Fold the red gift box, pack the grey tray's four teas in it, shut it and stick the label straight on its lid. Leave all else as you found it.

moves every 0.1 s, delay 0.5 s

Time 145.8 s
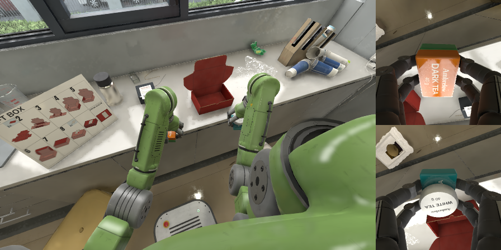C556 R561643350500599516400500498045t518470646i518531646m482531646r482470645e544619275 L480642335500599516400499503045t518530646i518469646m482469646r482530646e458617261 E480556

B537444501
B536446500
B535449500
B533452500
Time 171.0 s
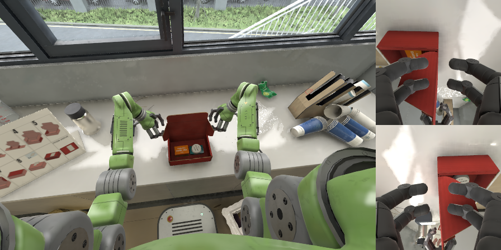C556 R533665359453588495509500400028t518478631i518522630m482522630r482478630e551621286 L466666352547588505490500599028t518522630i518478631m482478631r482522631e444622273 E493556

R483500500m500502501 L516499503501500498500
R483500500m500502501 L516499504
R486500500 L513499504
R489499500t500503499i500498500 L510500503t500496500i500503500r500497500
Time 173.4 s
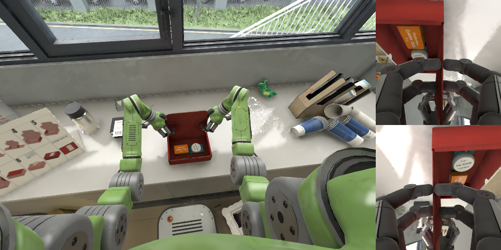C556 R520665358445583494510500400000t518487628i518503627m482508623r482487627e549623284 L479665354555583506490500600000t518512628i518496628m482491624r482512627e447634276 E493556

Rt500514489i500476477m500489495r500521485 Li500519484m500510494r500486491
Rt499513491i500477479m500492497r500519487 Lm500509494
Rt499511492i500479481m500495498r500516489 Lm500510494
Rt501510494i500481483m500497500r500514491 Lm500509494
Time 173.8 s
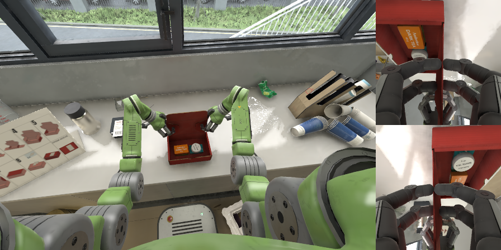C556 R520665358445583494510499400000t518487628i518503628m482508625r482487627e549623285 L479665354556583506490500600000t518512628i518496629m482491625r482512628e447634276 E493556

Rt501508495i500484487r500512493 L499499499t500494497i500514489m500506496r500490494
R500499499t500503498i500494496m500498500r500504498 Lt500498499i500505497m500502499r500496498
R501499499t499499500i500499500m500500499r500499500 L498499499t500501500i500499500m500499500r500501500
R502499498t499498501i500501500m500501499 L497499499t500502500
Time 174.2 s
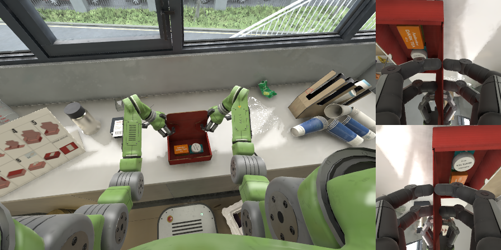C556 R520665358444583494509499400000t518487628i518503628m482508625r482487627e549623285 L479665354556583506490500600000t518512628i518496629m482492625r482512628e447634276 E493556

Rt500497501i500502500m500502499r500498500 L497499498t500502500i500498500m500498500r500502500
R502499499t500497500i500503500m500502500r500498500 L497499498t500502500i500497500m500498500r500502500
R505499499t500494501i500508501m500507501r500494500 L496499498t500506500i500492500m500494500r500506500
R517498497500500499500t500488501i500520502m500516503r500486501 L486499494500500501500t500512501i500481501m500485503r500514501
R529498497500500497500t500484505i500526504m500524505r500479504 L476498491499500502500t500517502i500477502m500477505r500521503
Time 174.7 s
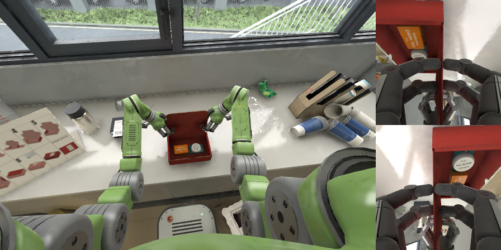C556 R520665358445583494510499400001t518486629i518503628m482509626r482486628e549623285 L479665354556583506490500600002t518514629i518496629m482490625r482513628e446634276 E493556

R535498503501500495500t500484510i500527511m500528512r500477512 L470498494499500504500t500515507i500476508m500470512r500522511
R533497508500500494500t501482515i500520515m500517516r500485515 L469499499499500505500t500513512i500480513m500481516r500517516
R526489505497500493500t501483512i500519513m500514513r500488512 L472503499499500506500t500516515i500481514m500487513r500515513
R516480497493499493500t501483506i500519507m500514508r500485507 L477507494499500506500t500514510i500484510m500490508r500511507
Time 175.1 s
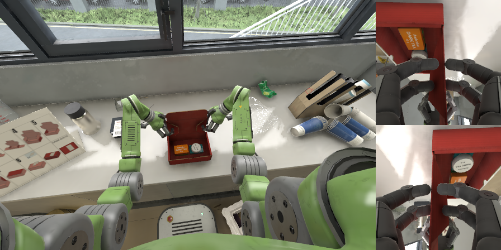C556 R524665358445583494510500400017t518478630i518511629m482517627r482479629e550622285 L476665353555583506490500600017t518520629i518488629m482483626r482520629e446635275 E493556

R507472487490499494500t500481502i500519503m500516503r500482503 L488512484500500505500m500495504r500506502
R501469481488499495500t500480500i500519501m500518501r500481501 L499514476500500504500t500503501r500502501
R498467477487500495500t500484500i500519500m500518500r500482500 L505517471i500499500
R498469478487499495500i500514500m500514500 L506518471500500503500t500502500
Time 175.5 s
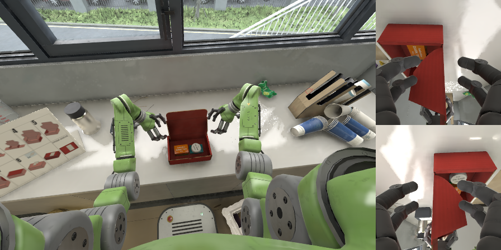C556 R537664359451587493509498400070t518455645i518542644m482545644r482455644e553618288 L464665352550587505490500599065t519541642i518459642m482454643r482546644e443634276 E493556

R498480485491499497500t500495500r500494500 L505519472499500503500
Rr500498500 L505517474
R499499499 L503511484
L502504493500500501500
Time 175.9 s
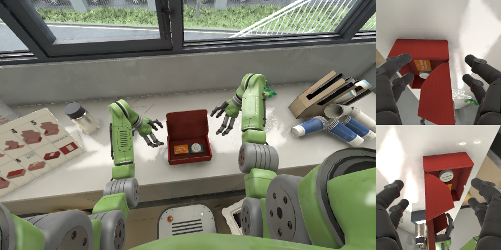C556 R539652353458588480509482402119t518431647i518566647m482566647r482432647e553605289 L462671344545589505490500599084t519549647i518449647m482449647r482552647e444637267 E493556

hold
hold
hold
hold
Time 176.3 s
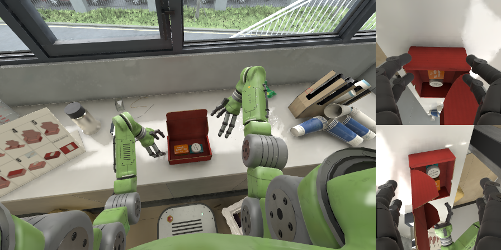C556 R539647349460588473509474404126t518426647i518574647m482574647r482426647e552596290 L463678335542590504490500599085t519551647i518449647m482449647r482551647e445640258 E493556

R499499498
hold
R500499498
hold
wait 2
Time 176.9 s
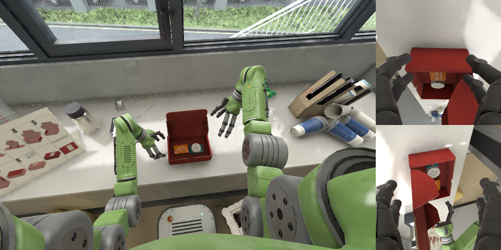C556 R538647349460587472509474404126t518426647i518574647m482574647r482426647e552596290 L463678334542591504490500599086t519551647i518449647m482449647r482551647e446641257 E493556

R482499497 L510506501500500499500
R464499496 L518512503
R454500495 L514516502
R454500496 L505515501
R454500496500499500500e484509500 L500510499
R458500495e486505500 Lr500501500
R475499489e492504491
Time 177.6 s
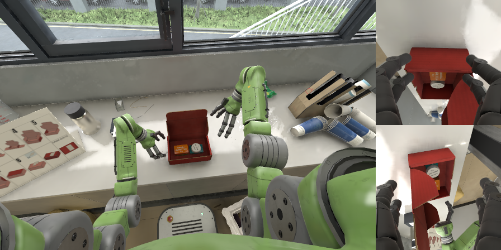C556 R534647349460587472509474404126t518426647i518574647m482574647r482426647e549598289 L466680335542591504490500599086t519551647i518449647m482449647r482551647e446641258 E493556

R492499480500500500500e498506481
R499501474503499496500
R498506473505498492500
R495509476506497490500t500499500 Lm500502501r500502501
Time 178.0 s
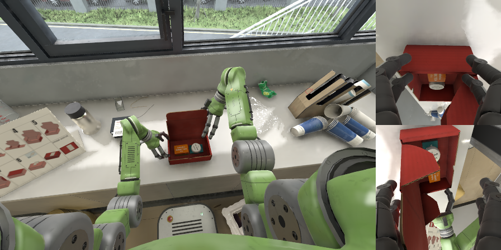C556 R515647348461588472510474404126t518426647i518574647m482574647r482426647e543601290 L468683337543590505490500599086t519551647i518449647m482449646r482551647e446641259 E493556

R494510480506498491500t500499499 Lr500502501
R494511482506498491500
R494512482507498491500t500502500e498517479 Le501500497
R494513483507498491500t500504502e499519480 Lm500502502r500502501e501499497
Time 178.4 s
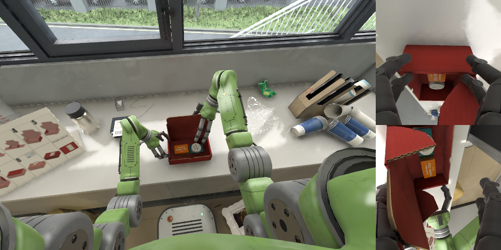C556 R511647340465590474510476403126t518426647i518574647m482574647r482426647e542604279 L468682336544590505490500599086t519551647i518449647m482448646r482550646e446641258 E493556

R493515483506499491500t500505502r500501500
R492516484506499491500t500505502
R491519483506499491500t500506502 Lr500503501
R487526480506499492500t499505502
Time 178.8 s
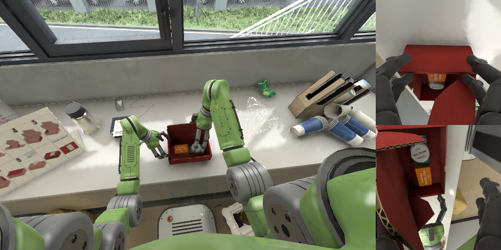C556 R509651333478596482510484402126t519422645i518574647m482574647r482425647e541610270 L468682337544590505490500599086t519551647i518449647m482448646r482550646e446641259 E493556

R483532478504499492500t499505502r500501501 Lm500502501
R481532485498499494500r500502501
R481528497492499497500
R483522507488500499500
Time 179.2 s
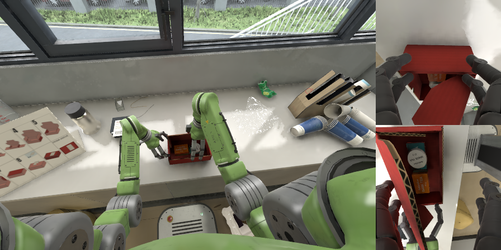C556 R507657327491599492510493401126t519424646i518574647m482574647r482425646e541617262 L468682337544590504490500599086t519551647i518449647m482449647r482550647e446641259 E493556

R486519512489500499500
R490515520495500500500
R494510527502499501500
R498509519509500502500 Lr500503500
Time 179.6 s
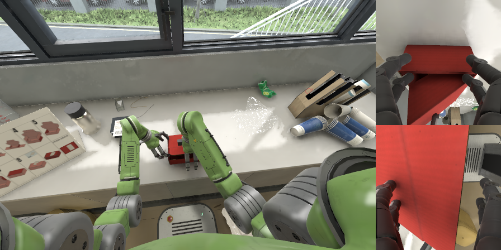C556 R500669320501600495511495401126t518427647i518574647m482574647r482425646e539622262 L468682337544590505490500599086t519551647i518449647m482450647r482551647e446641259 E493556

R500512504513500502500t500499500
R502516495517500503500t500497499m500499500r500499500
R502517494519500503500i500499500
R502518495519500503500t500497499
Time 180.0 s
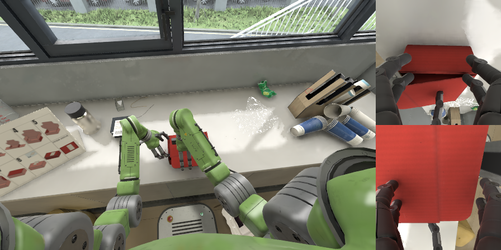C556 R495676326502599486510485402126t518429648i518574647m482574647r482427647e533623271 L468682337544590505490500599086t519551647i518449647m482449647r482551647e446641259 E493556

R501518497519500502500m500499500
R502514495519500502500i500499500 Lr500503500
R502510492518500503500t501500500r500501500
R502509492516500502500m500497501r500501500
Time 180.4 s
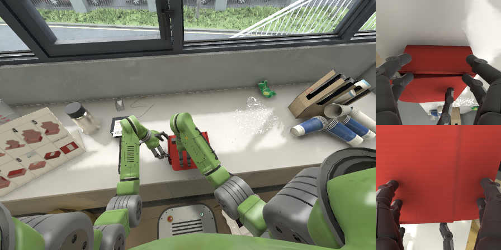C556 R495681329500600504511504401126t518428647i518574647m482575646r482426647e538630262 L468682337544590505490500599086t519551647i518449647m482449647r482550647e447641259 E493556

R501508495513500502500t500501500i500497501m500496502
R501506498
Ri500496502m500495502 Lm500500501
Ri500496502m500495502
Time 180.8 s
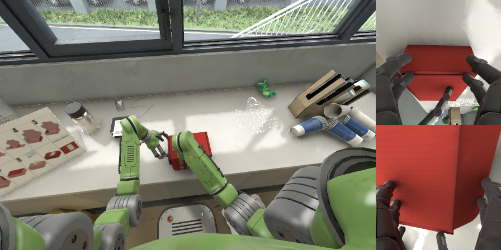C556 R495686327498596528510528405126t518425646i518576646m482576645r482425647e547635250 L468682337544590504490500599086t519551647i518449647m482450647r482551646e446641259 E493556

R499500502501499500500i500496502m500495502 Lr500502501
Ri500495502
Rm500495502 Lm500500501
R500499503m500495502r500501500
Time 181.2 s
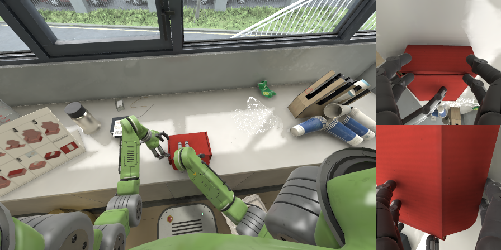C556 R495688325496591541509541409126t518426646i518576645m482576646r482425646e551636245 L468682337544590504490500599086t519551647i518449647m482450647r482552646e446641259 E493556

R500495506499500500500i500495502 Lr500502500
R500490508498500500500t500503500i500497501m500497501r500504500 Lm500499501
R499486509497500500500t500508503i500487504m500487504r500512504
R499484509495500499500t500516505i500474507m500474507r500524506 Lr500501500
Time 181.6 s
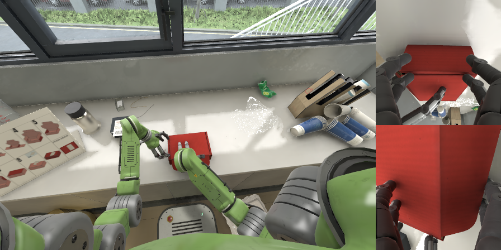C556 R495688325496591542510542410126t518426646i518575646m482575646r482425646e552636245 L468682337544590505490500599086t519551647i518449647m482450647r482551647e446641259 E493556

R498483510493500499500t500527505i500455507m500455507r500540505 Lm500498500
R497483511491500499500t500527503i500453503m500451504r500541502 Lr500498500
R496484513490501499500t500527500i500449497m500446498r500544496 Lm500491500r500494501
R496488514489501499500t500524499i500451493m500448494r500545493 Lm500489501r500489502
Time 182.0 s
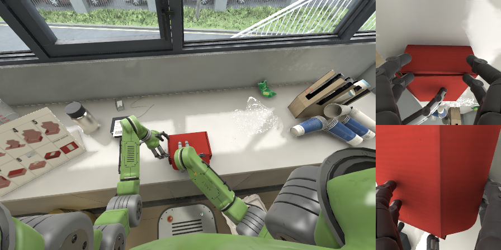C556 R495686326496592539510539409126t518428647i518576645m482576645r482428647e550635246 L468682337544590504490500599086t519551647i518449647m482450647r482552647e446641259 E493556

R497490514490501499500t500515498i500468492m500465491r500530492 Lm500496500r500486503
R498491513492500499500t500473495i500543495m500538494r500456494 Lm500501500r500482503
R499494512494500499500t500467496i500564494m500558493r500438493 Lr500481502
R499496511496500499500t500484496i500548494m500548492r500459496 Lr500481502
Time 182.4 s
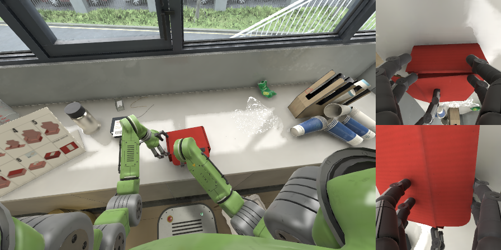C556 R495681328497595530511530405071t518456652i518542652m482546652r482459653e544633252 L468682337543590505489500599086t519551647i518449647m482454647r482561645e446641259 E493556

R499499510497500499500t500498497i500512496m500528489r500490497 Lr500481502
R499500508t500498499i500496501m500515493r500504501 Lr500481502
R500500505499501500500i500494503m500509497 Lr500480501
Ri500490503m500490505 Lr500479501
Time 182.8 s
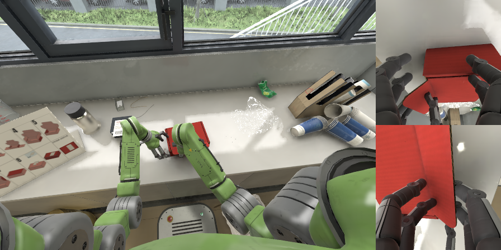C556 R495678332498598518511518402057t518458650i518530649m482533649r482469649e539630260 L468683337543590506489498599086t519551647i518449647m482448647r482559646e447641257 E493556

R500499501t500499500i500487504m500483508 Lr500479501
Ri500486504m500483507
Ri500485503m500485505 Lr500481501
Ri500485502m500484504 Lr500482500
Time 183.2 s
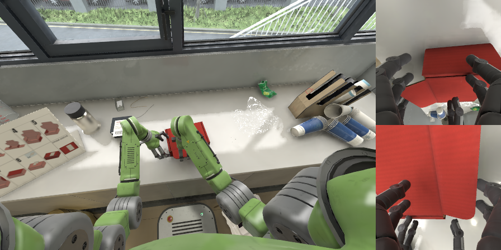C556 R494677335499599514511514402104t518446647i518566644m482575639r482443646e537629264 L468683337543590507489498599086t519551647i518449647m482449647r482556646e447641257 E493556

Ri500486502m500483504 Lr500482500
Ri500487501m500484503
Ri500490501m500485502
Lr500484500
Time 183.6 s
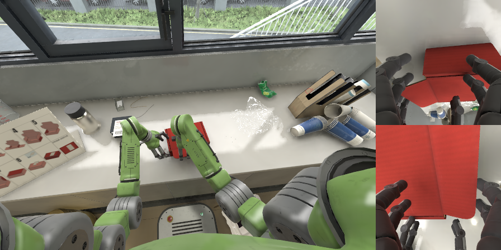C556 R494677336499599513511513401102t518444647i518562646m482567644r482443646e536629265 L468683337543590507489497599086t519551647i518449647m482449647r482552647e446641258 E493556

Ri500496500 Lr500485500
Ri500499500
Ri500501500
R500498505501498500500t500494500i500508500m500499501r500495500 Lr500486501
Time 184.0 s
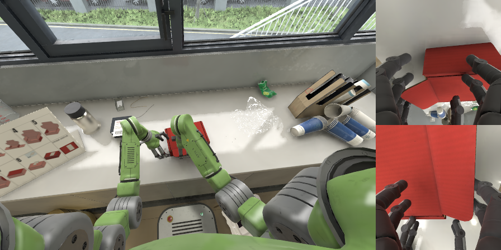C556 R494678336499599513511513401092t518444647i518552647m482557647r482443646e536629264 L468683337543590507490497599086t519551647i518449647m482449647r482549647e447641257 E493556

R499497510501496500500t500489500i500516500m500506502r500489500
R499497513501495500500t500487500i500524499m500514502r500485500
R499497515501495500500t500488500i500522497m500512501r500487500
R500497515501494501500i500515497m500506501r500493500 Lr500486501
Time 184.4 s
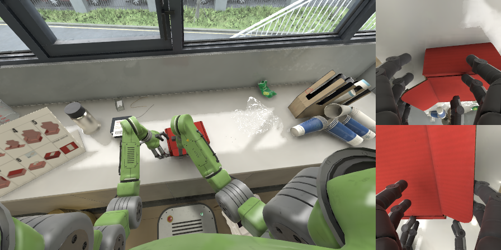C556 R494677336499599513511513402090t518444647i518550647m482554647r482443646e536629264 L468683337543590507490498599086t519551647i518449647m482449647r482549646e446641258 E493556

R500496515501494501500i500507498
R501495507502495500500i500501500m500491505
R502494496502498500500i500495502m500486507 Lr500486500
R504494487502500500500i500492503m500484507
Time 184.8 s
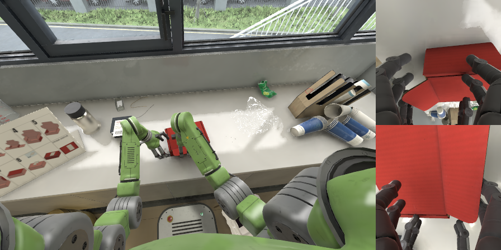C556 R494677340498599514517514402126t518429647i518576646m482578645r482428646e535629267 L468683337543590507490497599086t519551647i518449647m482449647r482550647e447641258 E493556

R505493483502500501500i500492502m500486505r500501500
R504490483t500506500i500489501m500494501r500506500
R503487487500500500500t500512500i500486501m500500499r500512500 Lr500488501
R502485490499500499500i500487500m500504498r500512500
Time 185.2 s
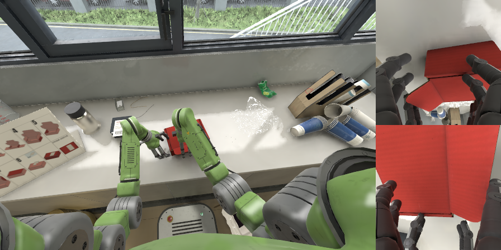C556 R494675342497599515523515404126t518426647i518582644m482582644r482426647e535628268 L468683337543590507490497599086t519551647i518449647m482449647r482550647e446641257 E493556

R501484491498500499500t500508500i500488500r500511500 Lr500489501
R503483492t500506500i500491500r500504500
R505482495498500500500t500505500i500495500r500504500 Lr500489501
R507481497497500499500t500505500i500497500r500504500 Lr500490501
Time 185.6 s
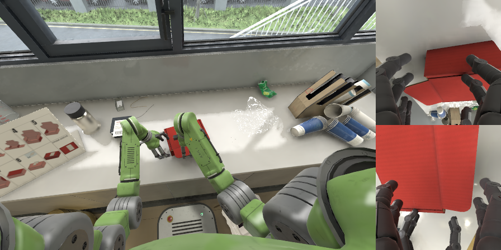C556 R495671336496598517523517404120t518432647i518568647m482571648r482432647e538628262 L468683337543590507490497599086t519551647i518449647m482449647r482549647e446641257 E493556

R507482498497500499500t500499501i500491501m500490503r500509501
R507482499497500499500t500513501i500471498m500468505r500529499
R507483501497500499500t500499499i500501499m500496499r500500499 Lr500491501
R506483506496500499500t500498498i500509499m500500497r500493499
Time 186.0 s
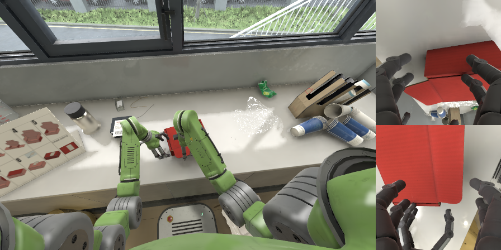C556 R497665333496599515523515404098t518442647i518556647m482574647r482442647e538626262 L468683337543590507490497599086t519551647i518449647m482449647r482549647e447641257 E493556

R505486511496500499500t500495499m500503496
R505488514497500499500m500494498 Lr500491501
R504490515497500499500t500513500i500483500m500484502r500517500 Lr500492501
R503492512498500499500t500501500i500501500m500497500r500499500
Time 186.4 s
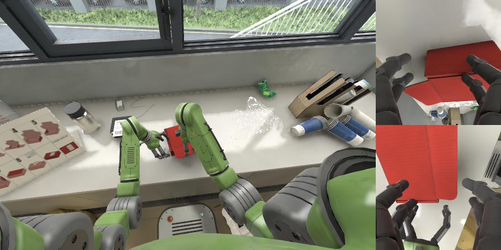C556 R500657333497599511523511403072t518450648i518539647m482554651r482460647e538621264 L468683337543590507490497599086t519551647i518449647m482449647r482549647e446641257 E493556

hold
R501498501 Lr500493501
R500499499m500502499
hold
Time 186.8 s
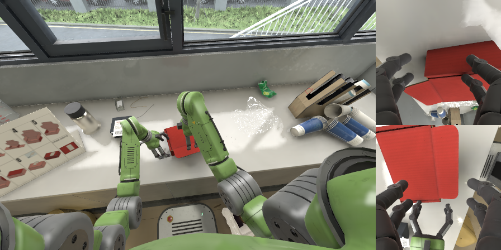C556 R502652338498600506523506403087t518448647i518551647m482554647r482449647e536615270 L468683337543590507490497599086t519551647i518449647m482449647r482549647e447641257 E493556

Lr500493501
Lr500494501
R500501501
hold
